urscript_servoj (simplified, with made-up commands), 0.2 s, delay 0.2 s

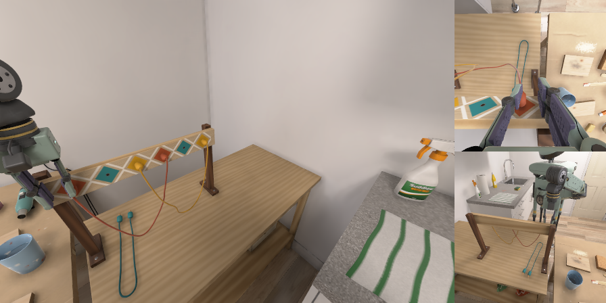R joints -76 114 68 90 64 110 141, 653 202 1080, 1 0 -100, -27 96 0, 29. Torso joints 607. Base. Camera 235 -38 1361, 78 -35 -51, -41 -91 0
servoj([-1.3272, 1.9936, 1.1825, 1.5716, 1.1254, 1.9153, 2.4643])
rq_move(194)
set_torso([0.607])
set_base([0.000, 0.000, 0.0000])

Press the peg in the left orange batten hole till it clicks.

servoj([-1.2990, 1.9890, 1.2062, 1.5369, 1.1555, 1.8983, 2.4740])
